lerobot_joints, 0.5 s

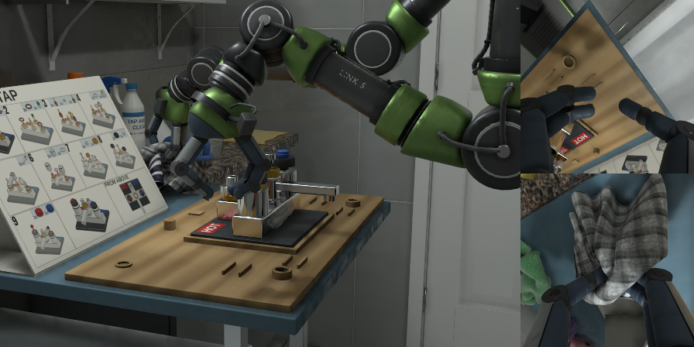R joints -2 37 52 -18 -36 -153, 804 -217 84, 27 0 -96, -93 25 -26, 0, tips 0 -5 141, 12 8 144, -12 7 144. L joints -1 -6 125 -27 -89 -141, 448 267 134, 0 0 -100, 71 71 0, 26, tips 0 22 129, 12 -21 131, -12 -21 130. Torso joints 722. Base. Camera 52 1174 379, 34 -92 -21, -94 -35 0
{"right_j1.pos": -2.0, "right_j2.pos": 36.7, "right_j3.pos": 52.5, "right_j4.pos": -18.5, "right_j5.pos": -36.2, "right_j6.pos": -152.5, "right_grip.pos": 0, "right_thumb_x.pos": 0.0, "right_thumb_y.pos": -5.4, "right_thumb_z.pos": 141.3, "right_index_x.pos": 11.5, "right_index_y.pos": 8.0, "right_index_z.pos": 144.2, "right_middle_x.pos": -11.5, "right_middle_y.pos": 7.3, "right_middle_z.pos": 144.3, "left_j1.pos": -0.7, "left_j2.pos": -6.0, "left_j3.pos": 124.9, "left_j4.pos": -27.3, "left_j5.pos": -88.8, "left_j6.pos": -141.2, "left_grip.pos": 20, "left_thumb_x.pos": 0.0, "left_thumb_y.pos": 21.9, "left_thumb_z.pos": 129.2, "left_index_x.pos": 11.5, "left_index_y.pos": -20.9, "left_index_z.pos": 130.9, "left_middle_x.pos": -11.5, "left_middle_y.pos": -21.1, "left_middle_z.pos": 130.5, "t1.pos": 721.6, "forward.pos": 0.0, "left.pos": 0.0, "turn_left.pos": 0.0}

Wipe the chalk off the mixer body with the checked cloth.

{"right_j1.pos": -2.0, "right_j2.pos": 34.1, "right_j3.pos": 76.9, "right_j4.pos": -12.7, "right_j5.pos": -57.4, "right_j6.pos": -160.7, "right_grip.pos": 0, "right_thumb_x.pos": 0.0, "right_thumb_y.pos": 10.6, "right_thumb_z.pos": 132.3, "right_index_x.pos": 11.5, "right_index_y.pos": -6.0, "right_index_z.pos": 137.2, "right_middle_x.pos": -11.5, "right_middle_y.pos": -7.8, "right_middle_z.pos": 137.2, "left_j1.pos": -0.7, "left_j2.pos": -6.0, "left_j3.pos": 124.9, "left_j4.pos": -27.3, "left_j5.pos": -88.8, "left_j6.pos": -141.2, "left_grip.pos": 21, "left_thumb_x.pos": 0.0, "left_thumb_y.pos": 22.1, "left_thumb_z.pos": 129.3, "left_index_x.pos": 11.5, "left_index_y.pos": -21.0, "left_index_z.pos": 130.8, "left_middle_x.pos": -11.5, "left_middle_y.pos": -21.2, "left_middle_z.pos": 131.1, "t1.pos": 721.6, "forward.pos": 0.0, "left.pos": -0.1, "turn_left.pos": 0.0}
